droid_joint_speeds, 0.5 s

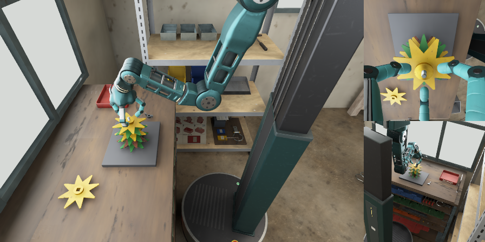R joints -16 10 110 -20 -86 -152, 473 75 966, -1 0 -100, -96 28 1, 56, tips 0 -36 142, 31 18 143, -31 18 142. Torso joints 791. Base. Camera 118 628 1518, 17 -72 -67, -97 -23 0

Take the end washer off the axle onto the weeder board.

[-0.01, -0.05, -0.05, -0.01, 0.11, 0.02, 0.68, 0.000, 0.010, -0.012, -0.008, -0.004, -0.012, 0.008, -0.004, -0.012, 0.000, 0.000, 0.000, 0.000]
